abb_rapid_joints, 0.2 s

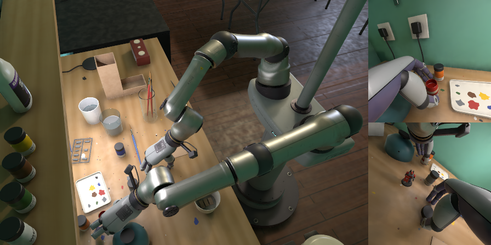R joints -25 65 59 127 -39 -124, 646 83 816, 0 1 -100, 100 -1 0, 48, tips 16 19 137, 25 84 138, 5 83 137, -11 31 88. L joints 5 78 22 150 -24 -131, 867 196 832, 43 -32 -84, -80 -57 -19, 49, tips 17 -19 137, 26 -85 138, 5 -84 137, -11 -30 88. Camera 727 551 1690, -22 -58 -79, -94 35 0
T_ROB_R: MoveAbsJ [-25.1,65.3,58.5,127.3,-39.3,-123.7], vmax, fine, tool0;
T_ROB_R: g_MoveTo 47.9;
T_ROB_R: Set_thumb [16.0,18.7,136.7];
T_ROB_R: Set_index [25.4,83.6,137.7];
T_ROB_R: Set_middle [5.5,82.7,137.4];
T_ROB_R: Set_ring [-10.9,30.7,88.4];
T_ROB_L: MoveAbsJ [4.6,77.6,21.7,150.1,-24.2,-131.1], vmax, fine, tool0;
T_ROB_L: g_MoveTo 49.2;
T_ROB_L: Set_thumb [16.6,-18.8,136.5];
T_ROB_L: Set_index [25.5,-84.6,137.9];
T_ROB_L: Set_middle [5.5,-84.4,137.5];
T_ROB_L: Set_ring [-10.9,-30.4,88.3];

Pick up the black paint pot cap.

T_ROB_R: MoveAbsJ [-25.2,65.3,59.1,126.6,-39.1,-122.9], vmax, fine, tool0;
T_ROB_R: g_MoveTo 44.0;
T_ROB_R: Set_thumb [17.0,22.8,136.7];
T_ROB_R: Set_index [25.4,81.6,137.7];
T_ROB_R: Set_middle [5.5,80.8,137.3];
T_ROB_R: Set_ring [-10.9,30.3,88.4];
T_ROB_L: MoveAbsJ [4.6,77.5,21.8,150.0,-24.2,-131.0], vmax, fine, tool0;
T_ROB_L: g_MoveTo 46.3;
T_ROB_L: Set_thumb [16.6,-21.8,136.5];
T_ROB_L: Set_index [25.5,-81.6,137.9];
T_ROB_L: Set_middle [5.5,-82.4,137.5];
T_ROB_L: Set_ring [-10.9,-30.3,87.9];
